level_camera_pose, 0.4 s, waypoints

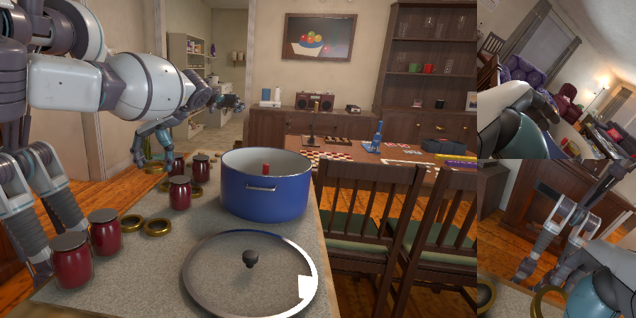R -239 290 797, 0 100 0, -95 0 30, 65, tips 21 13 153, 34 100 154, 9 99 154. L -54 179 1202, -17 25 -95, -96 16 21, 84, tips 21 -5 153, 33 -111 155, 9 -110 154. Base. Camera 442, 1 32 95, 100 -4 0
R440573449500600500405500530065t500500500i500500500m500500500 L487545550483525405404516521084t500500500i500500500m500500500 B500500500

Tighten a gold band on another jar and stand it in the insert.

R450567453500600499410499456050t500507500i500497500m500496499 L486545550484525405404516521084
